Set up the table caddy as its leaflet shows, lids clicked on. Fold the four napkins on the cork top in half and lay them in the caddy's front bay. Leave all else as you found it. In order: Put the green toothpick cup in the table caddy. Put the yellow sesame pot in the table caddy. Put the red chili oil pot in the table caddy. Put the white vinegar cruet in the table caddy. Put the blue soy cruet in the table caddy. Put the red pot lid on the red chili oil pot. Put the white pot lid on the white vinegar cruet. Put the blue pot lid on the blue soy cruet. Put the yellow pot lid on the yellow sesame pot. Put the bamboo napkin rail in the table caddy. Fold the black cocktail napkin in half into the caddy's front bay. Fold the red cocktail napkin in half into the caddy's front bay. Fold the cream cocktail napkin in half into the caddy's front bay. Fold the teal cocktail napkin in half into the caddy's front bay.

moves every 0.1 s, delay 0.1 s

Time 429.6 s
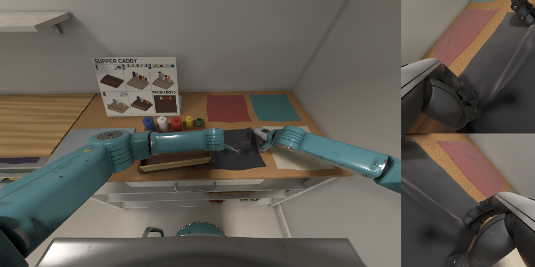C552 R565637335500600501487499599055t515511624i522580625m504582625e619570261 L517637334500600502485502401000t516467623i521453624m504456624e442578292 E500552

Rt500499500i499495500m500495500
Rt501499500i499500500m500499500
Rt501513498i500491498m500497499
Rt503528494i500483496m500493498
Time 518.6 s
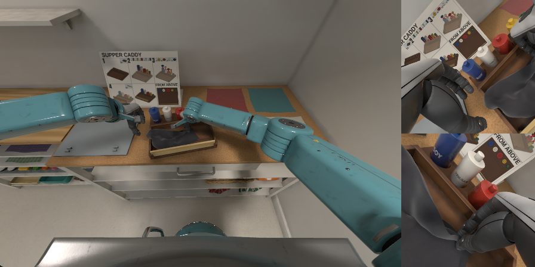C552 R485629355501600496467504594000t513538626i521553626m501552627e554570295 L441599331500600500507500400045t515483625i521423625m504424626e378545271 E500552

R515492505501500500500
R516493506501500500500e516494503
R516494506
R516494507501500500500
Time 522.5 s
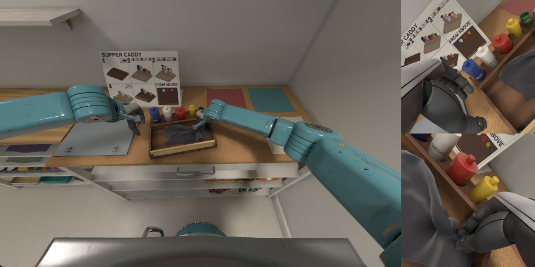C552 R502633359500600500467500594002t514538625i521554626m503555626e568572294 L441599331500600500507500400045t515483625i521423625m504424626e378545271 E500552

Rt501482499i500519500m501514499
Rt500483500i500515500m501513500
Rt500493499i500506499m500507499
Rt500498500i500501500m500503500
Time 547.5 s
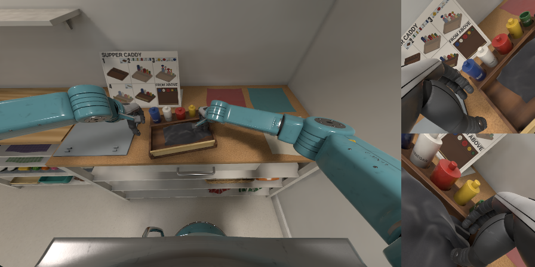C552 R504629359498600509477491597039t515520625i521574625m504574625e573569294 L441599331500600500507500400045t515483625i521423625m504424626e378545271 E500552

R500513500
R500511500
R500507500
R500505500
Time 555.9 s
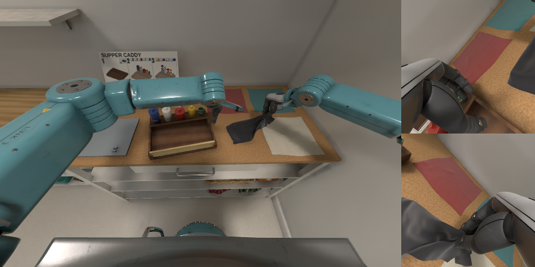C552 R574606354500600502487498599000t515539625i522551626m505551626e619552270 L515600347500600502482502402045t515483625i521423625m504424626e439549302 E500552

R496501490 B509496500
R496500488 B511496500
R496500487 B512495500
R494500487 B513495500
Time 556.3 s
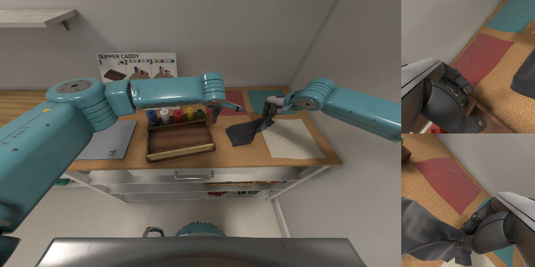C552 R572606350500600502487498599000t515539625i522551626m505551626e620552268 L515600347500600502482502402045t515483625i521423625m504424626e439549302 E500552

R494500486e504496495 B514495500
R494500485499500500500 B514494500
R494500485 B514494500
R495500485 B514495500
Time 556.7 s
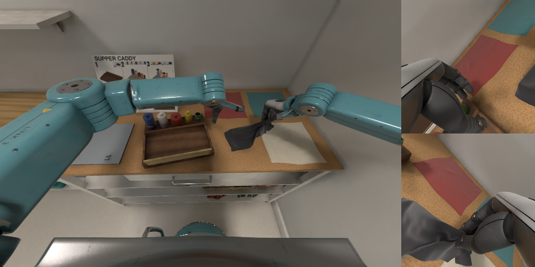C552 R569607343500600501487499599000t515539625i522551626m505551626e623551265 L515600347500600502482502402045t515483625i521423625m504424626e439549302 E500552

R494500486 B513495500
R494500487 B512495500
R495500487 B512495500
R496500488 B511496500
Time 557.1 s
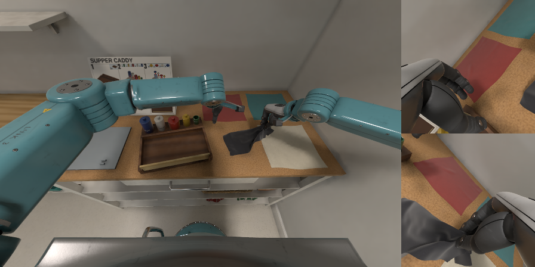C552 R567607338500600501487499599000t515539625i522551626m505551626e623551263 L515600347500600502482502402045t515483625i521423625m504424626e439549302 E500552

R496500491 B509496500
R497500492 B507497500
R498500494 B505498500
R498500496 B503499500
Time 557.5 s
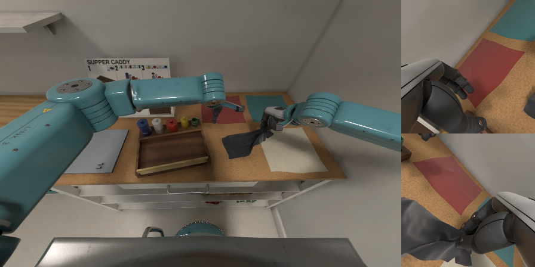C552 R565607334500600501487499599000t515539625i522551626m505551626e624551262 L515600347500600502482502402045t515483625i521423625m504424626e439549302 E500552

hold
hold
hold
hold
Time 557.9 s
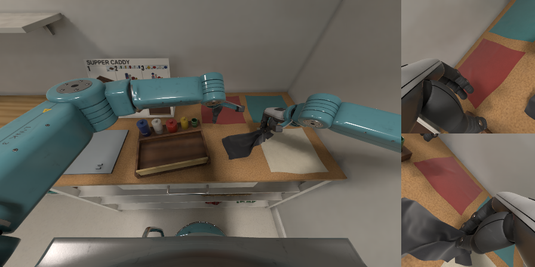C552 R565607333500600501487499599000t515539625i522551626m505551626e625551262 L515600347500600502482502402045t515483625i521423625m504424626e439549302 E500552

hold
L503504499500501500500
L507508498500502500500
L512514498500503500500
L516518498500504500500
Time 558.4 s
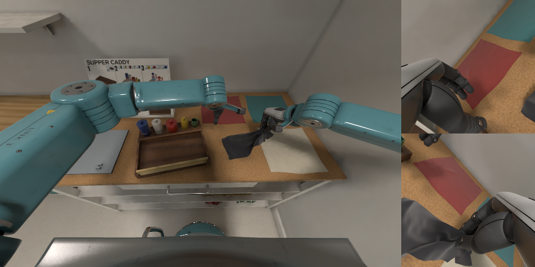C552 R565607333500600501487499599000t515539625i522551626m505551626e625551262 L518603347500600502480502402045t515483625i521423625m504424626e442550302 E500552

L522525496500506500500
L525529495500507500500
L527533494500509500500e522525491
L525536495500509500500
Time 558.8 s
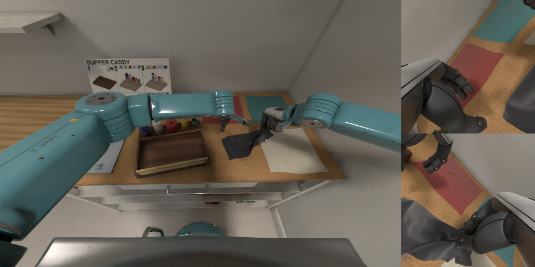C552 R565607333500600501487499599000t515539625i522551626m505551626e625551262 L528615345500600502469502405045t515483625i521423625m504424626e450558299 E500552

L520537496
L513536498500502499500
L507532499e511524488
L503526500e508521490
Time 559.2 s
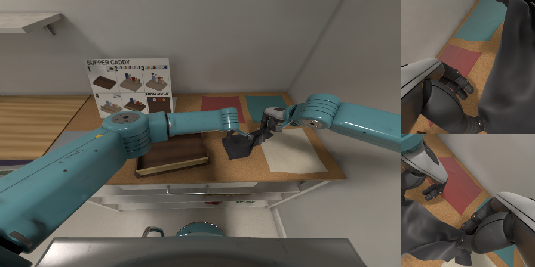C552 R565607333500600501487499599000t515539625i522551626m505551626e625551262 L534631344501600501465501406045t515483625i521423625m504424626e458568295 E500552

L501518500
L501511500
hold
hold
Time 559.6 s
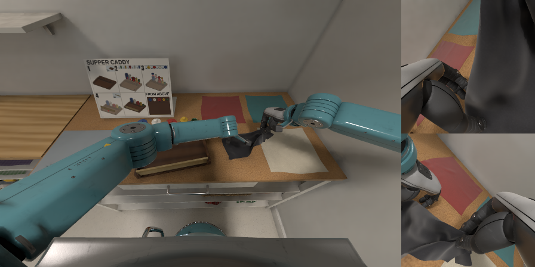C552 R565607333500600501487499599000t515539625i522551626m505551626e625551262 L535636344501600501465502406045t515483625i521423625m504424626e459571293 E500552

L500500500
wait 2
L500500499t500494500i500505500m500506500
L499500498
Lt500494500i500505500m500506500
L499501498t500495500i500505500m500506500
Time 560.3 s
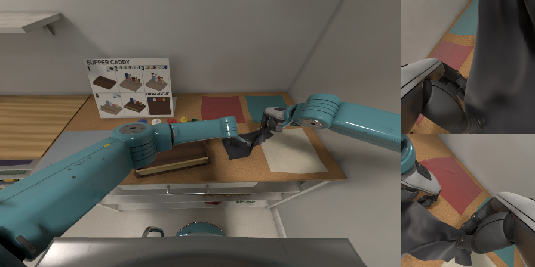C552 R565607333500600501487499599000t515539625i522551626m505551626e625551262 L535636343501600501465502406037t515479625i521427625m504428626e459571293 E500552

Lt500495500i500505500m500506500
L499500498t500495500i500505500m500506500
L499500498t500495500i500505500m500506500
L499500498t500495500i500505500m500506500
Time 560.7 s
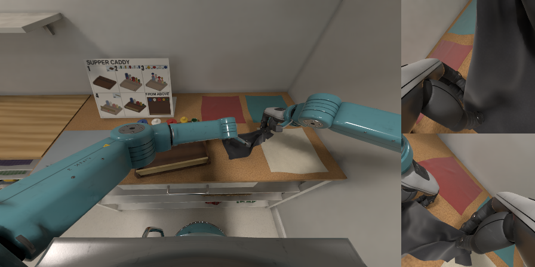C552 R565607333500600501487499599000t515539625i522551626m505551626e625551262 L534636343501600501465502406025t515473625i521433625m504435626e458572293 E500552

L499500498t500495500i500505500m500506500
L500500498t500495500i500505500m500506500
L500500498t500495500i500506500m500506500
L499500497t500495500i500506500m500506500
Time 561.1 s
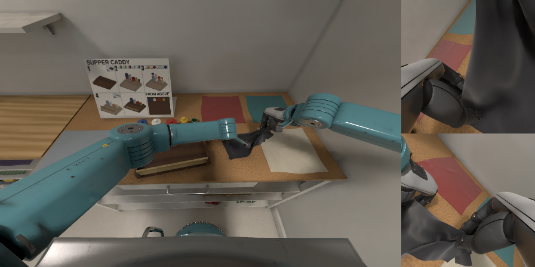C552 R565607333500600501487499599000t515539625i522551626m505551626e625551262 L534636342501600501465502406012t515468625i521439626m504442626e458572293 E500552

Lt500494500i500506500m500506500
L499501498t500494500i500506500m500506500
Lt500494499i500506499m500506499
Lt500493499i500507499
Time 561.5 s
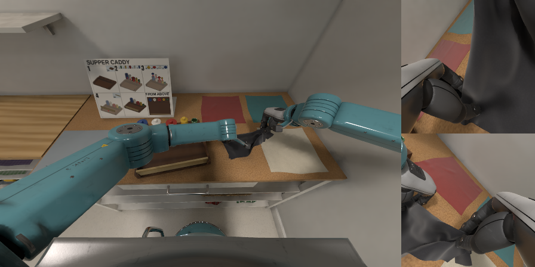C552 R565607333500600501487499599000t515539625i522551626m505551626e625551262 L534636341501600501465502406000t515462625i521445626m504449626e457572293 E500552

Lt500495499i500507498
Li500504499
Lt501484495i499509496m501507497
Lt502473490i498513494m501510495
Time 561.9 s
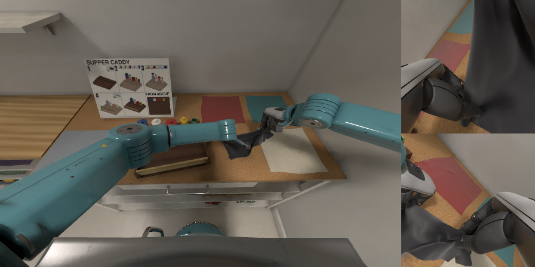C552 R565607333500600501487499599000t515539625i522551626m505551626e625551262 L534636341501600501465502406000t515464626i522449626m503450627e457572293 E500552

Lt503467485i498518491m501512493
Lt503467486
hold
hold
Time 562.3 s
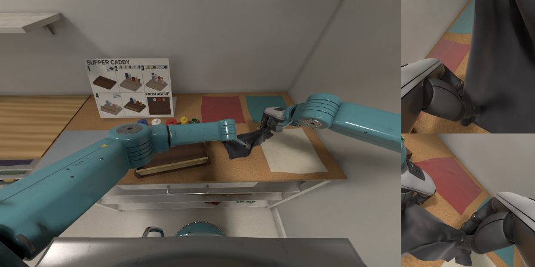C552 R565607333500600501487499599000t515539625i522551626m505551626e625551262 L534636341501600502465502406000t515462625i520448626m506449627e457572293 E500552

L500500500
hold
hold
hold
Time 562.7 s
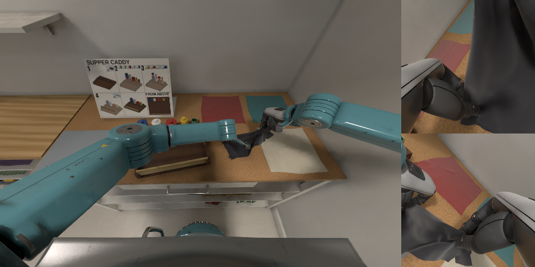C552 R565607333500600501487499599000t515539625i522551626m505551626e625551262 L534636341501600501465502406000t514461625i520447626m507448627e457572293 E500552

hold
hold
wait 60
L499498500
L498495500500499500500
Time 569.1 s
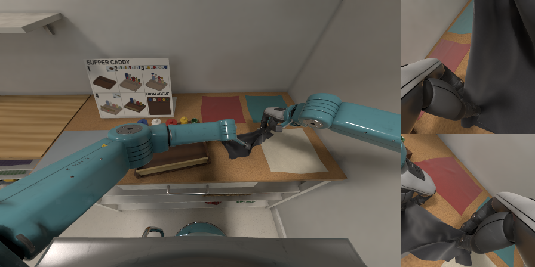C552 R565607333500600501487499599000t515539625i522551626m505551626e625551262 L534636341501600501465502406000t514462626i520448626m507449627e457572293 E500552

R499500501 L496491499500498500500
R498500501 L494488499500498500500
R498499501 L492485499500497500500
R498499501 L491482499500496501500
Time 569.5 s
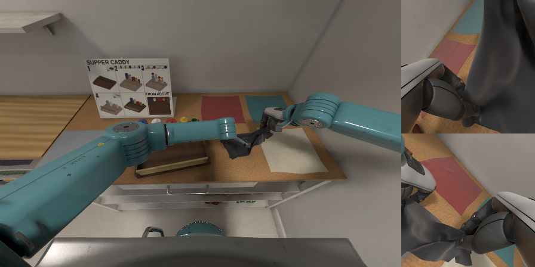C552 R565607333500600501487499599000t515539625i522551626m505551626e624552262 L532632340501600502467502406000t514462626i520448626m507450627e453571294 E500552

R498499501 L490479498500497501500
R498500502 L489478498500497500500e487489507
R497500502 L488478498500496500500
R497499502 L488478498500496500500
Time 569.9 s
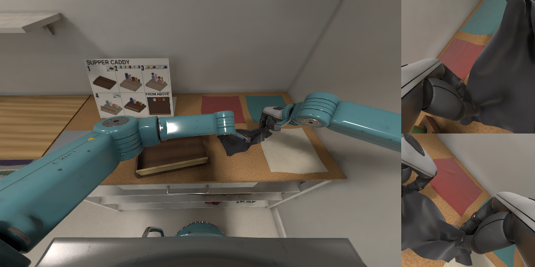C552 R564606334500600501487499599000t515539625i522551626m505551626e624552263 L528624340501600502471502404000t514462626i520448626m507450627e449568296 E500552

R498499502 L489477498500496500500
R498499502 L489478499499496500500
R498500501 L490480499499497500500
R498500501 L491482499500497501500
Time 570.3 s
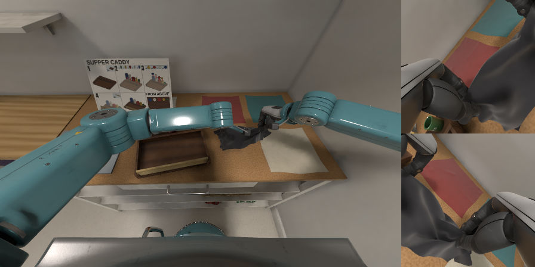C552 R563606335500600501487499599000t515539625i522551626m505551626e623552264 L522614339501600502478502403000t515462626i520448626m507450627e443563299 E500552

R498500501 L492485498500497501500
L494488499
R499499501 L496491500500499500500
L498495500500499500500e498494502
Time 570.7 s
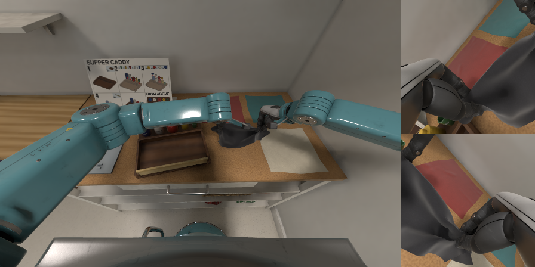C552 R562606335500600501487499599000t515539625i522551626m505551626e623552265 L519607338500600502481502402000t515462626i520448626m507450627e442561299 E500552

L499498500
hold
hold
hold
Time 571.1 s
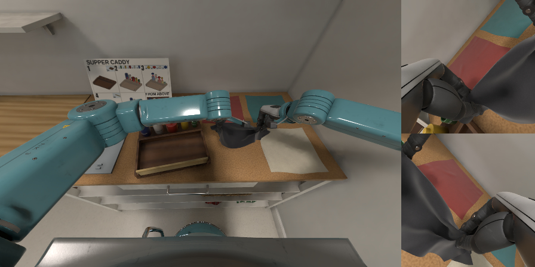C552 R562606335500600501487499599000t515539625i522551626m505551626e623552265 L519607338500600502482502402000t515462626i520448626m507450627e441560300 E500552

hold
hold
hold
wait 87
R500503500
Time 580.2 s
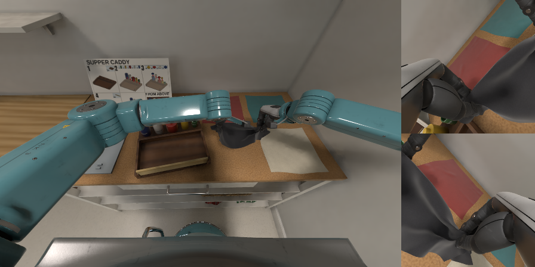C552 R562606335500600501487499599000t515539625i522551626m505551626e623552265 L519606338500600502482502402000t515462626i520448626m507450627e441560300 E500552

R500507500
R501511501
R501512501
R501510501
